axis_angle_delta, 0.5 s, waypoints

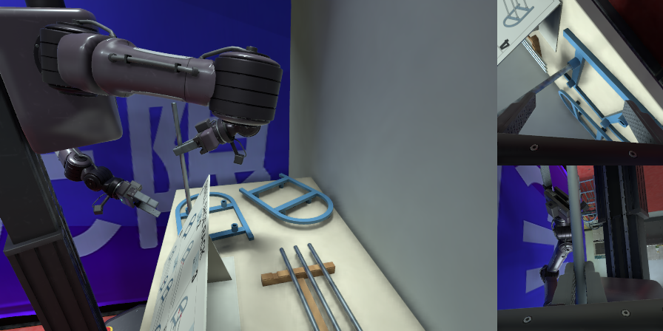R 262 -89 321, -72 59 -38, -63 -77 0, 11. L 185 25 100, 62 -61 -49, 13 69 -71, 110. Base. Camera 47 -797 579, 48 78 -40, 84 -54 -5

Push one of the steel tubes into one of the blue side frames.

right position: -0.1 0.0 -2.1; rotation: -0.57 -0.81 -0.11 1.6; gripper: 0.0
left position: -0.1 0.0 0.0
base: 0.0 0.0 0.0
